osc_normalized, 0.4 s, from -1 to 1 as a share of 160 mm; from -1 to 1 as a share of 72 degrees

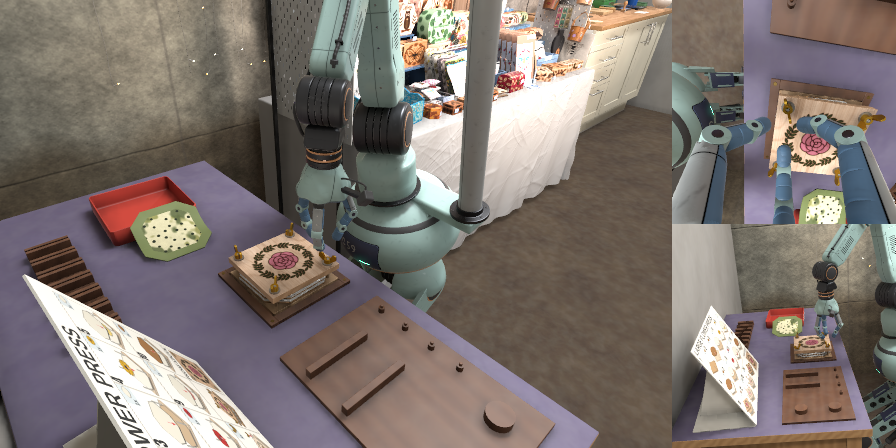R 260 138 98, 1 -1 -100, 93 -37 1, 34, tips 0 -25 147, 22 12 146, -22 12 147. Base. Camera 690 650 560, -56 -62 -54, -75 66 1

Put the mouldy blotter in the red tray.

[0.186, -0.474, 0.235, 0.000, -0.032, 0.347, 0.50, 0.000, 0.000, 0.000, 0.000, 0.000, 0.000, 0.000, 0.000, 0.000, 0.000, 0.000, 0.000]
